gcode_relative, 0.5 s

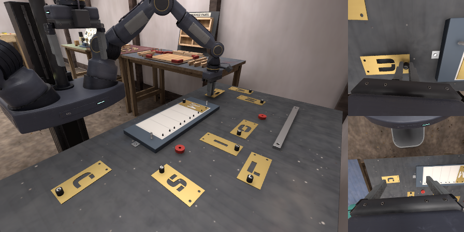R 373 -57 279, 0 0 -100, 0 100 0, 110. L 479 524 26, 1 0 -100, -16 -99 0, 14. Base. Camera 880 -293 372, -55 68 -48, 78 63 0

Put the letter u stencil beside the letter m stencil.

T2 G91 G1 X-11.4 Y-63.2 Z55.6 A0.2 B-0.1 C-27.0 S0.0
